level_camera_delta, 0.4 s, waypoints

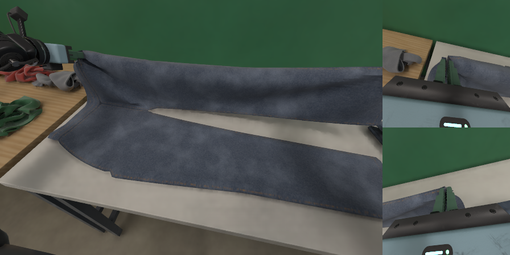R 534 175 382, 16 39 91, 99 0 -17, 5. L -388 201 550, 17 39 91, 98 1 -19, 7. Base. Head 10 45. Camera 1223, 0 71 71, 100 0 0

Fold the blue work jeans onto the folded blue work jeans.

R501500499499501500501 L499500499500499500499 B500500500 E500500
